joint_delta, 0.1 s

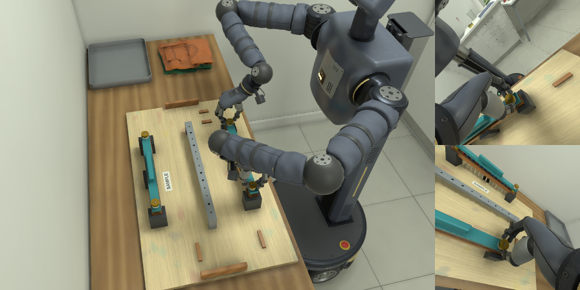R joints 88 33 -105 133 44 -93 112, 424 -86 119, 0 0 -100, 99 -15 0, 22, tips 9 27 124, 25 65 125, 6 63 125, -11 43 56, -22 42 51. L joints 95 39 -110 95 120 -98 -133, 424 212 119, 0 0 -100, 100 -9 0, 19, tips 15 -29 124, 23 -64 125, 6 -63 125, -10 -43 56, -22 -42 51. Torso joints 688. Base. Camera 721 911 1143, -16 -65 -75, -97 23 1

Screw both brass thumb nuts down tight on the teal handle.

R500499500500501500500511t504495500i499506500m500507500r500500504l501498505 L500500500500500500500485t502485496i499507498m500506498r500500500l500500500
